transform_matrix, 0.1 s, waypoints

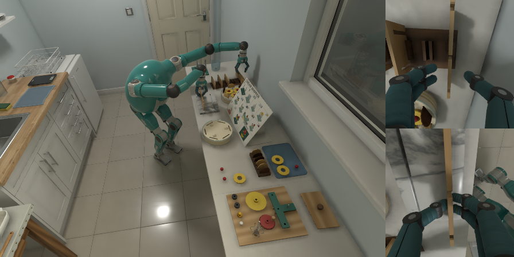R 426 139 87, -7 1 -100, -71 -71 4, 1, tips 0 -9 144, 12 9 146, -12 9 146. L 552 591 114, 0 1 -100, 67 74 0, 48, tips 0 34 145, 12 -30 147, -12 -31 147. Base. Camera 1329 -1064 1110, -48 56 -68, 80 60 -7
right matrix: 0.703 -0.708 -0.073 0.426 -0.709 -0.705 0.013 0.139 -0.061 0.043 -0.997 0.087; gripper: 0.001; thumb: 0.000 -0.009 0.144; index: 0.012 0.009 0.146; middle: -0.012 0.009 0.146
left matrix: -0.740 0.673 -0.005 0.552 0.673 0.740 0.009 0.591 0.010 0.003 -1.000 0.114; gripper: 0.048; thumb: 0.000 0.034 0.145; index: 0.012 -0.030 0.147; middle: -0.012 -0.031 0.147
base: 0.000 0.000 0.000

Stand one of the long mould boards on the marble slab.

right matrix: 0.695 -0.714 -0.084 0.425 -0.716 -0.698 0.006 0.136 -0.062 0.056 -0.996 0.085; gripper: 0.000; thumb: 0.000 0.019 0.127; index: 0.012 -0.014 0.134; middle: -0.012 -0.015 0.133
left matrix: -0.734 0.679 -0.001 0.552 0.679 0.734 0.003 0.590 0.003 0.002 -1.000 0.112; gripper: 0.032; thumb: 0.000 0.024 0.145; index: 0.012 -0.024 0.147; middle: -0.012 -0.025 0.147
